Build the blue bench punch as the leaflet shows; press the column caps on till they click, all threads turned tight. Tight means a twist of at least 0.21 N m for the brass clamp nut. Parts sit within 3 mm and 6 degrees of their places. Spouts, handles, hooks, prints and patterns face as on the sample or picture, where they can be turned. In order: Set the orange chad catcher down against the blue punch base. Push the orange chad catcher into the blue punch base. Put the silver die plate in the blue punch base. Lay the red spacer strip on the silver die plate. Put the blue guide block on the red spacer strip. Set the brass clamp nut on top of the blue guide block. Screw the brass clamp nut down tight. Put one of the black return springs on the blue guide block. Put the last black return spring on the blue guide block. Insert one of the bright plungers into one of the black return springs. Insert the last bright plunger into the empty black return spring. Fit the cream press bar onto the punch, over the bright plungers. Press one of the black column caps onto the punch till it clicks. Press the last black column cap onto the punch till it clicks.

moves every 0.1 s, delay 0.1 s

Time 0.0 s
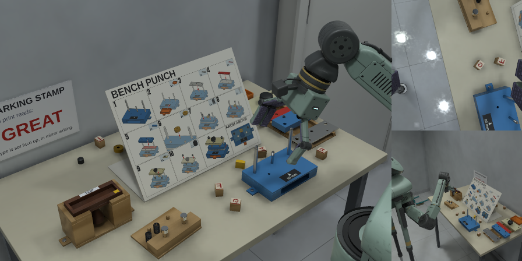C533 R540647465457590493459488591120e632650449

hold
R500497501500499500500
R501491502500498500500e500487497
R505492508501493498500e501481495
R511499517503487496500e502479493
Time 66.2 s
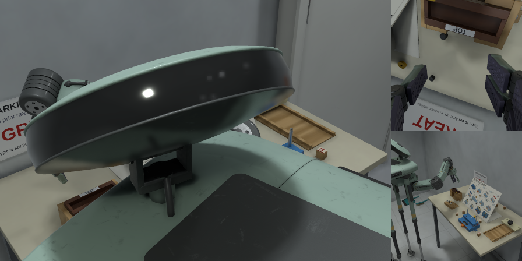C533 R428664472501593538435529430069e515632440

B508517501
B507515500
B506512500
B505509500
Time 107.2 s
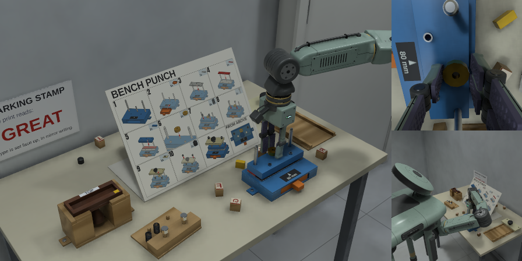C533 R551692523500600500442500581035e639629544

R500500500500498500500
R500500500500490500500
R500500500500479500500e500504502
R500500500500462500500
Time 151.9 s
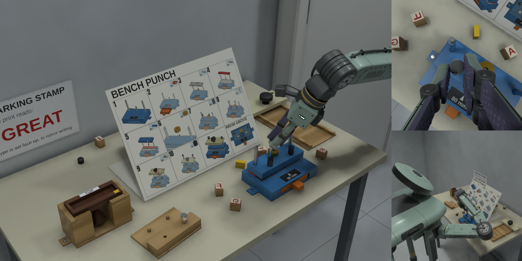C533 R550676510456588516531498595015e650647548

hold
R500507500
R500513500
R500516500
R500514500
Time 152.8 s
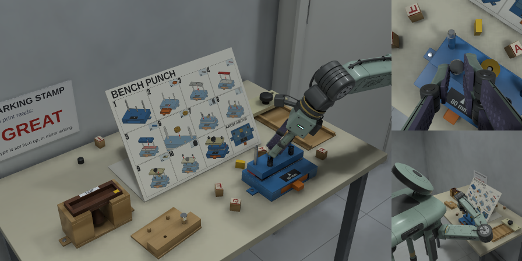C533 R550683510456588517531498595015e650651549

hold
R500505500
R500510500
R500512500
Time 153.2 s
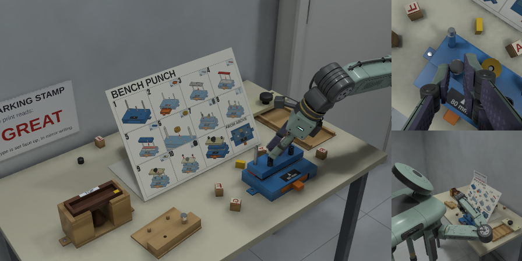C533 R550685510456588516531498595015e650651549

R500509500499500500510
R500506500500500500508
R500502500500500500500
hold
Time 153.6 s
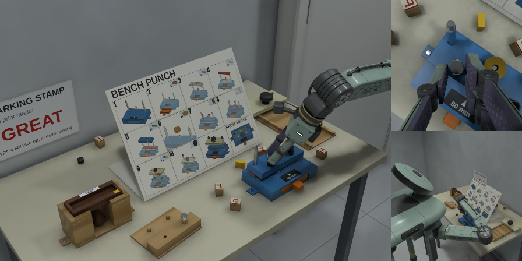C533 R550688510456588516531498595023e651654549

hold
hold
R500493500e501491499
R499484500500500500506e499487499
R497474497
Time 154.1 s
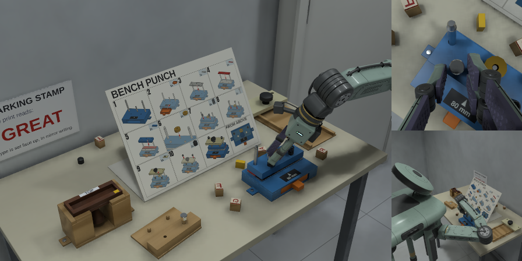C533 R550687510456588516531498595024e651653549

R491472492
R479482481
R467496471
R460505464e441482495
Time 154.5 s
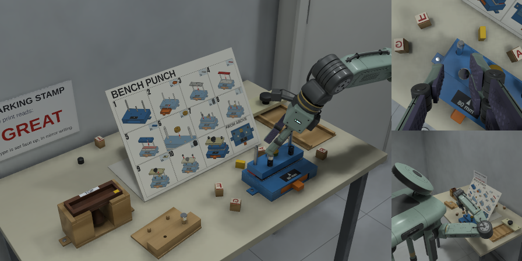C533 R546677506456588516531498595030e644646549

R459506463e441483491
R459506462499500500500e441486487
R460506463e444489484
R458506462499500501500
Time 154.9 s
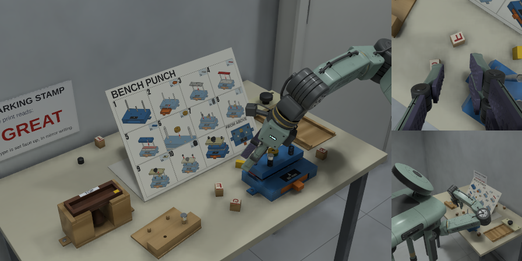C533 R530679492456589516531498595030e620639545

R459506463
R459506462
R459506463e452498473
R462505466e459497473
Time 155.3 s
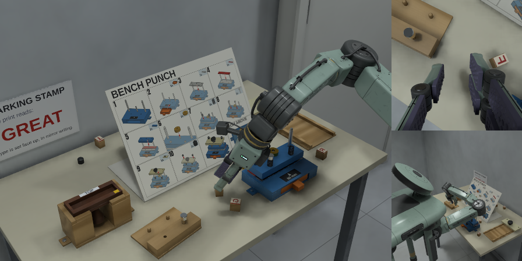C533 R512682476456589515531499595030e596636536

R466505469499500501500e465500475
R477507479
R488509489
R495507497
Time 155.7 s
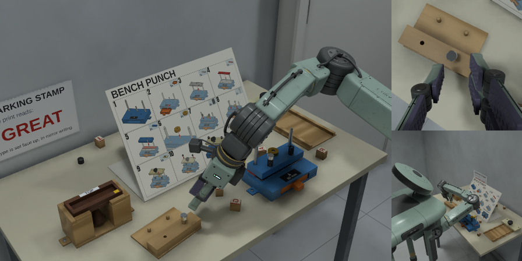C533 R499684464456589515531500595030e581636526

hold
hold
hold
R497507502
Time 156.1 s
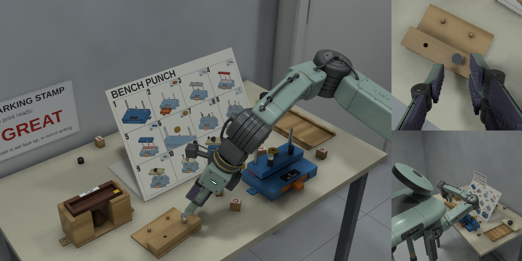C533 R498686463456588515531500595030e580637525

R494513503
R491520504
R491522503
R494520502
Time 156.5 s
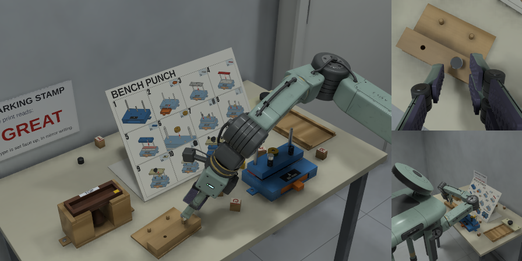C533 R496691464456588515531500595030e579640525

R498515501
R500509500
hold
hold
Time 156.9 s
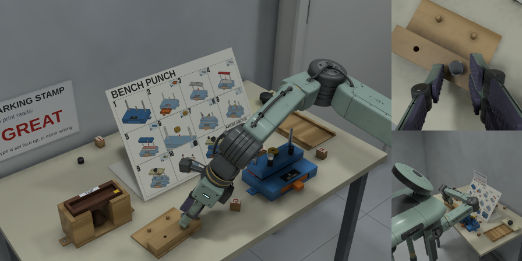C533 R494697464456588515531500595030e578644526

R500500500500499500478
hold
hold
hold
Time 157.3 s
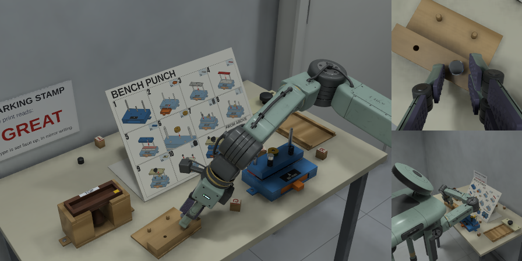C533 R494697464455588514530500595025e579644526

hold
hold
hold
hold
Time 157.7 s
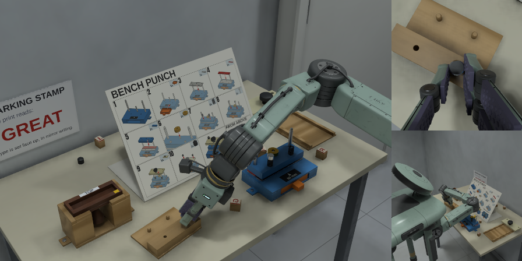C533 R494697464455588514530500595016e579644526

hold
hold
R500492500e501493499
R500484500e502489499
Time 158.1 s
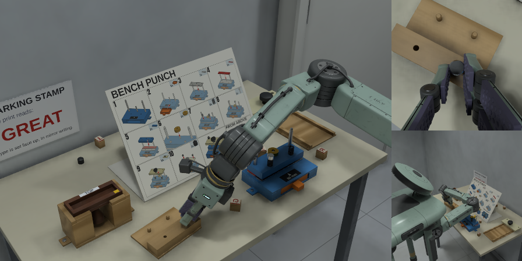C533 R494697464455588514530500595015e579644526

R501475501e503487499
R504472503e506486501
R516474513
R530479525
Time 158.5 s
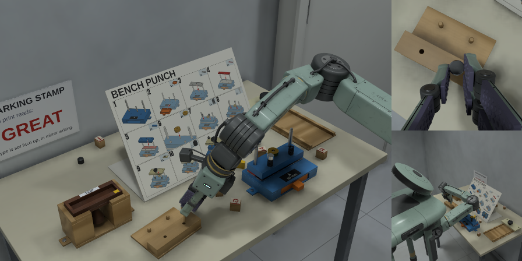C533 R495689465455588514530500595015e580639526

R540481534500499500500
R542482535500498500500e549495529
R542483535e551496526
R543484535501499499500e553498524
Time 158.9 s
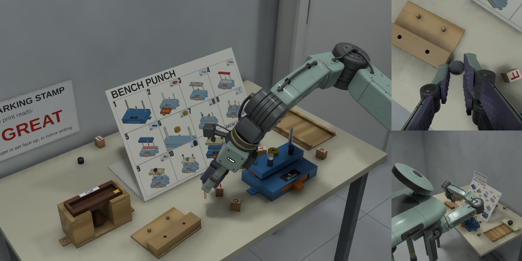C533 R509680476454588513529500596015e596636536

R544486536500498499500e555504521
R544488536500498499500e557508519
R545491537e559512516
R545493537500499499500e560515512
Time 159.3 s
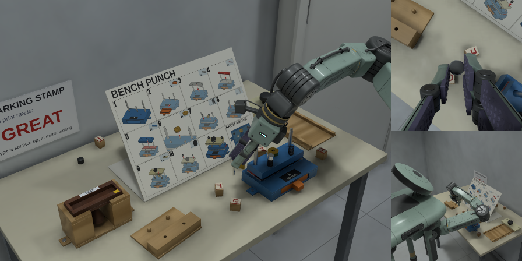C533 R527674491454588513527500596015e619637545

R545497538500498499500e562519508
R545499538e563522504
R545501537500499499500e560524499
R546502537501499499500e560527495
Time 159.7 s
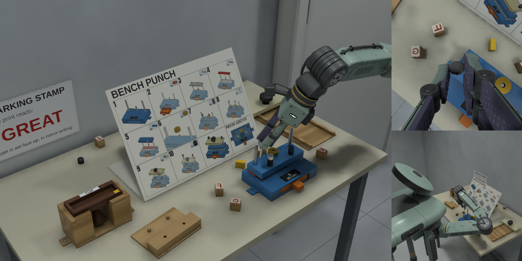C533 R545672506454588512525500597015e644645548

R542503535501498500500e556528491
R538504532e548526488
R525507521500499499500e531519491
R513510511
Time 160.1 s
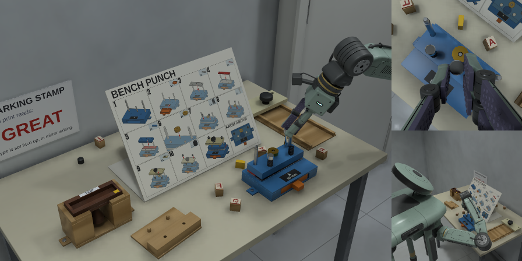C533 R562673520454588512523499597015e667656545

R504507503
hold
R500500500
hold
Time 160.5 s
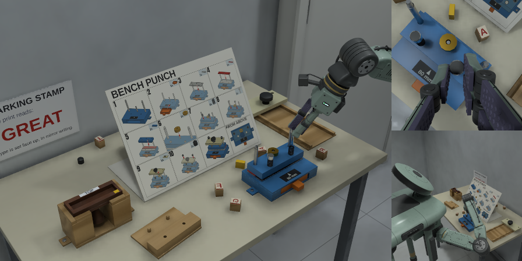C533 R566676523455588511522499597015e671660544

hold
hold
R500507500
R500514500
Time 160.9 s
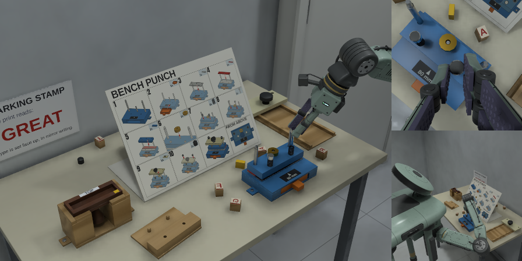C533 R566676523455588511522499597015e671660544

R499516500
R500513499
R500510499
R500507500
